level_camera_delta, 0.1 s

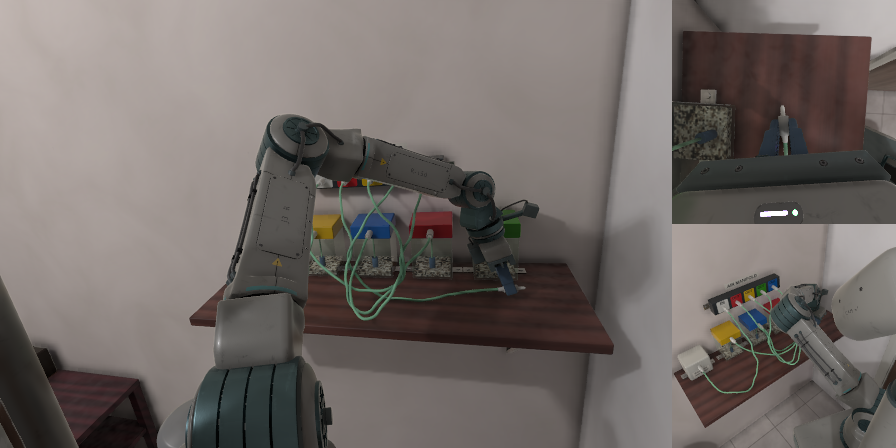R 304 426 710, 33 94 -4, -14 0 -99, 13. Camera 459, -4 33 94, 99 12 0

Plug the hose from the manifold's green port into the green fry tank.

R500481498499485502487
